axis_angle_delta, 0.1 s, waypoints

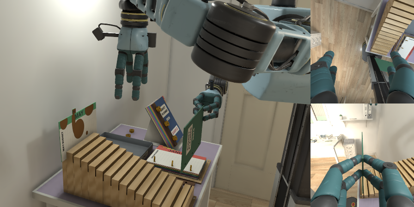R 223 -79 298, 28 94 -20, 96 -29 -2, 0, tips 19 -5 130, 19 7 130, -19 7 131, -19 -5 130. L 415 218 461, 0 0 -100, 0 -100 0, 112, tips 19 66 131, 19 -66 131, -19 -66 131, -19 66 131. Base. Camera 301 895 663, 8 -94 -33, -99 -11 6

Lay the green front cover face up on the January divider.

right position: -0.6 -1.5 1.5; rotation: 0.76 0.34 -0.56 5.5; thumb: 0.0 2.1 -1.3; index: 0.0 -3.2 -2.3; middle: 0.0 -3.3 -2.4; ring: 0.0 3.1 -2.3
left position: 0.1 0.0 0.0; rotation: 0.01 -1.00 -0.04 0.1
base: 0.1 -0.1 0.0
